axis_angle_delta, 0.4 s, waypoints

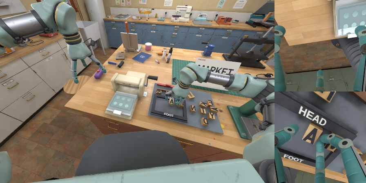R 443 -297 54, 2 -1 -100, -37 -93 0, 35, tips 0 -56 147, 8 5 146, -9 5 147. L 531 217 264, 0 0 -100, 0 -100 0, 142, tips 0 82 147, 71 -41 147, -71 -41 147. Base. Camera 105 -8 563, 66 -6 -75, -9 -100 0

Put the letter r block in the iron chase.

right position: 5.9 2.2 2.0; rotation: 0.03 0.09 1.00 6.9; gripper: 3.5; thumb: 0.0 0.0 0.0; index: 0.0 0.0 0.0; middle: 0.0 0.0 0.0
left position: 0.0 0.0 0.0; rotation: -0.41 -0.91 0.04 0.1
base: 0.0 0.0 0.0
